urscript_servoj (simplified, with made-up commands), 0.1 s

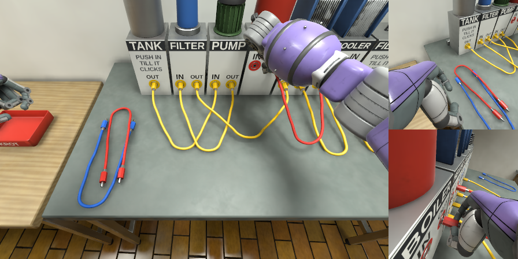R joints 93 22 -71 55 27 -93 127, 686 -271 122, 37 0 -93, -1 -100 0, 1, tips 17 37 105, 18 61 107, 6 45 63, -10 43 56. L joints 32 72 4 93 98 -82 5, 423 397 193, -26 -41 -87, -96 18 20, 16, tips 17 -25 106, 17 -69 108, 6 -43 74, -10 -40 66. Torso joints 471. Base. Head 0 52. Camera 139 -1 503, 62 0 -79, 0 -100 0
right: servoj([1.6244, 0.3868, -1.2373, 0.9569, 0.4794, -1.6173, 2.2109])
right: rq_move(252)
right: set_thumb([0.017, 0.037, 0.105])
right: set_index([0.018, 0.061, 0.107])
right: set_middle([0.006, 0.045, 0.063])
right: set_ring([-0.010, 0.043, 0.056])
left: servoj([0.5651, 1.2593, 0.0746, 1.6229, 1.7164, -1.4368, 0.0807])
left: rq_move(213)
left: set_thumb([0.017, -0.025, 0.106])
left: set_index([0.017, -0.069, 0.108])
left: set_middle([0.006, -0.043, 0.074])
left: set_ring([-0.010, -0.040, 0.066])
set_torso([0.471])
set_base([0.000, 0.000, 0.0000])
set_head([0.0001, 0.9064])

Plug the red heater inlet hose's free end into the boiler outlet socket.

right: servoj([1.6494, 0.3185, -1.2384, 0.8335, 0.4723, -1.5649, 2.1774])
right: rq_move(255)
right: set_thumb([0.022, 0.061, 0.089])
right: set_index([0.023, 0.037, 0.090])
right: set_middle([0.006, 0.044, 0.063])
right: set_ring([-0.010, 0.042, 0.056])
left: servoj([0.5922, 1.2536, 0.0491, 1.6086, 1.7117, -1.4405, 0.0760])
left: rq_move(212)
left: set_index([0.017, -0.068, 0.108])
set_base([0.000, 0.000, -0.0001])
set_head([0.0025, 0.9059])
